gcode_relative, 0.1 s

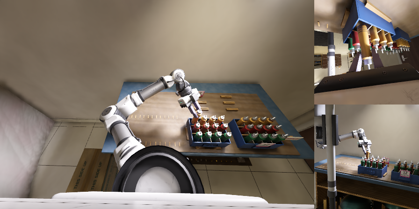R 564 -208 963, -55 -54 -64, 70 -71 0, 29. Base. Camera 245 1 1451, 61 1 -79, 2 -100 0

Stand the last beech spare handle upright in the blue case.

G91 G1 X0.6 Y-0.2 Z-12.3 A-0.1 B0.0 C-0.1 S17.5
